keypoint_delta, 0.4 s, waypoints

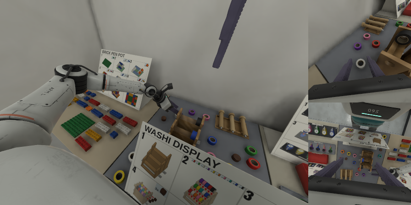R 178 58 160, 0 100 0, -86 0 51, 128. L 154 456 477, 69 71 16, 23 0 -97, 58. Base. Camera 513, 0 63 77, 100 0 0

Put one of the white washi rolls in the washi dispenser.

R500500500 L500535499500501502498500502 B500500500
